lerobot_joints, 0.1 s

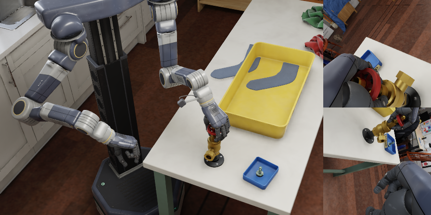R joints 71 57 -85 101 80 -64 -63, 480 -216 176, 33 -6 -94, 19 98 0, 15, tips 15 26 124, 15 68 126, 7 43 74, -10 40 66, -21 39 60. L joints -21 22 10 97 -13 -83 12, 531 128 143, -1 0 -100, -100 -9 1, 20, tips 17 -31 122, 21 -67 124, 4 -66 124, -13 -65 122, -28 -67 110. Torso joints 676. Base. Camera 1486 -619 1405, -65 36 -67, 54 84 -7
{"right_j1.pos": 71.2, "right_j2.pos": 57.4, "right_j3.pos": -84.6, "right_j4.pos": 100.8, "right_j5.pos": 79.6, "right_j6.pos": -64.3, "right_j7.pos": -63.5, "right_grip.pos": 15, "right_thumb_x.pos": 14.8, "right_thumb_y.pos": 25.8, "right_thumb_z.pos": 124.2, "right_index_x.pos": 15.1, "right_index_y.pos": 67.8, "right_index_z.pos": 125.7, "right_middle_x.pos": 6.6, "right_middle_y.pos": 43.3, "right_middle_z.pos": 74.0, "right_ring_x.pos": -9.6, "right_ring_y.pos": 40.3, "right_ring_z.pos": 66.0, "right_little_x.pos": -21.0, "right_little_y.pos": 38.9, "right_little_z.pos": 59.7, "left_j1.pos": -20.9, "left_j2.pos": 21.8, "left_j3.pos": 10.4, "left_j4.pos": 97.2, "left_j5.pos": -12.8, "left_j6.pos": -83.1, "left_j7.pos": 12.4, "left_grip.pos": 21, "left_thumb_x.pos": 16.9, "left_thumb_y.pos": -31.4, "left_thumb_z.pos": 122.4, "left_index_x.pos": 21.0, "left_index_y.pos": -66.6, "left_index_z.pos": 124.2, "left_middle_x.pos": 3.8, "left_middle_y.pos": -66.3, "left_middle_z.pos": 124.1, "left_ring_x.pos": -12.7, "left_ring_y.pos": -64.8, "left_ring_z.pos": 121.7, "left_little_x.pos": -27.8, "left_little_y.pos": -67.0, "left_little_z.pos": 109.6, "t1.pos": 676.2, "forward.pos": 0.0, "left.pos": 0.0, "turn_left.pos": 0.0}

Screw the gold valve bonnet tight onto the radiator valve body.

{"right_j1.pos": 71.2, "right_j2.pos": 57.4, "right_j3.pos": -84.6, "right_j4.pos": 100.8, "right_j5.pos": 79.6, "right_j6.pos": -64.4, "right_j7.pos": -63.4, "right_grip.pos": 15, "right_thumb_x.pos": 14.8, "right_thumb_y.pos": 25.9, "right_thumb_z.pos": 124.2, "right_index_x.pos": 14.8, "right_index_y.pos": 67.7, "right_index_z.pos": 125.6, "right_middle_x.pos": 6.1, "right_middle_y.pos": 43.3, "right_middle_z.pos": 73.8, "right_ring_x.pos": -9.7, "right_ring_y.pos": 40.3, "right_ring_z.pos": 65.8, "right_little_x.pos": -20.7, "right_little_y.pos": 38.8, "right_little_z.pos": 59.7, "left_j1.pos": -13.6, "left_j2.pos": 23.2, "left_j3.pos": 13.6, "left_j4.pos": 95.6, "left_j5.pos": 9.0, "left_j6.pos": -84.2, "left_j7.pos": -22.3, "left_grip.pos": 5, "left_thumb_x.pos": 16.9, "left_thumb_y.pos": -53.3, "left_thumb_z.pos": 114.5, "left_index_x.pos": 20.1, "left_index_y.pos": -53.3, "left_index_z.pos": 120.5, "left_middle_x.pos": 4.8, "left_middle_y.pos": -60.8, "left_middle_z.pos": 122.1, "left_ring_x.pos": -12.7, "left_ring_y.pos": -65.1, "left_ring_z.pos": 121.8, "left_little_x.pos": -27.7, "left_little_y.pos": -67.0, "left_little_z.pos": 109.5, "t1.pos": 675.8, "forward.pos": 0.0, "left.pos": 0.0, "turn_left.pos": 0.0}
